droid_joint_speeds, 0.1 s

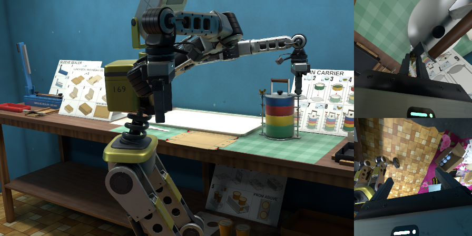R joints 118 12 69 104 60 96 57, 160 -554 1116, 0 0 -100, 0 -100 0, 110. L joints 95 36 -88 47 -90 96 -166, 587 342 989, 0 0 -100, -4 100 0, 17. Torso joints 391. Base. Camera 332 -1577 1349, -13 96 -23, 99 13 -5

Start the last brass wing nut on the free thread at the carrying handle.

[0.00, 0.00, 0.00, 0.00, 0.00, 0.00, 0.00, 0.00, 0.00, -0.01, 0.00, -0.01, 0.00, 0.00, 0.00, 0.67, 0.000, 0.000, 0.000, 0.00]
